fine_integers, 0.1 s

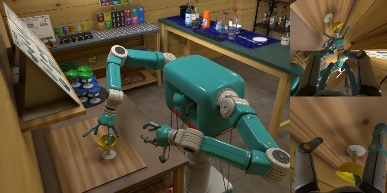R 576 -22 74, 46 12 -88, -19 98 4, 102, tips 0 -57 123, 96 0 109, 0 59 123, -96 0 109. L 440 213 210, 39 -88 -28, 91 41 -2, 36, tips 0 24 123, 25 0 123, 0 -25 123, -25 0 123. Base. Camera 802 993 871, -37 -79 -49, -89 45 -5
57565,-2247,7372,-2381,26404,1142,10242,0,-5687,12319,9600,0,10879,0,5895,12300,-9608,0,10854,43985,21350,21007,10354,16290,-7992,3590,0,2444,12340,2474,0,12291,0,-2487,12318,-2478,0,12326,0,0,0

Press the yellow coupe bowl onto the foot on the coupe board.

57252,-581,10307,-2551,26432,618,9575,0,-5714,12353,9609,0,10906,0,5275,12536,-9600,0,10863,44048,21388,21049,10354,16286,-7993,3603,0,2452,12340,2467,0,12371,0,-2496,12314,-2442,0,12331,1,2,0
